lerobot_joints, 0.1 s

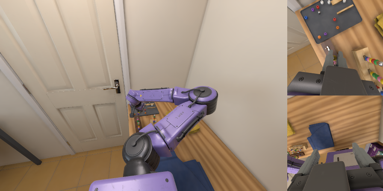R joints 148 2 83 62 88 145 -170, 355 46 496, 0 0 -100, 0 -100 0, 94. L joints 112 18 -94 133 128 -85 -77, 87 634 142, 17 40 -90, 84 -54 -8, 14. Torso joints 699. Base. Head 84 33. Camera 59 88 636, 9 83 -55, 99 -10 0
{"right_j1.pos": 148.3, "right_j2.pos": 2.1, "right_j3.pos": 83.1, "right_j4.pos": 62.4, "right_j5.pos": 87.7, "right_j6.pos": 145.2, "right_j7.pos": -170.1, "right_grip.pos": 100, "left_j1.pos": 112.4, "left_j2.pos": 17.9, "left_j3.pos": -94.1, "left_j4.pos": 133.0, "left_j5.pos": 127.8, "left_j6.pos": -85.3, "left_j7.pos": -76.9, "left_grip.pos": 15, "t1.pos": 699.4, "forward.pos": 0.0, "left.pos": 0.0, "turn_left.pos": 0.0, "pan.pos": 84.0, "tilt.pos": 33.1}

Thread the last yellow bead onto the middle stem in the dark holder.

{"right_j1.pos": 148.3, "right_j2.pos": 2.0, "right_j3.pos": 83.0, "right_j4.pos": 62.2, "right_j5.pos": 87.7, "right_j6.pos": 145.3, "right_j7.pos": -170.2, "right_grip.pos": 100, "left_j1.pos": 112.9, "left_j2.pos": 17.7, "left_j3.pos": -95.4, "left_j4.pos": 137.1, "left_j5.pos": 128.0, "left_j6.pos": -87.4, "left_j7.pos": -80.3, "left_grip.pos": 11, "t1.pos": 699.0, "forward.pos": 0.0, "left.pos": 0.0, "turn_left.pos": 0.0, "pan.pos": 84.0, "tilt.pos": 33.0}
